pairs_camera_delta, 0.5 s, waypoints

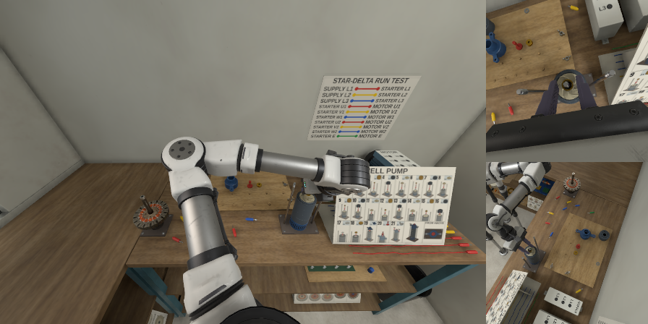R 233 99 566, -1 31 95, 100 0 1, 31. Base. Camera 626, 0 -80 -59

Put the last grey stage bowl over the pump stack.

position x=-39 y=-55 z=-43 rotation rx=+0.1 ry=+0.1 rz=+0.1 | base forward=+0 left=+0 turn_left=+0.0
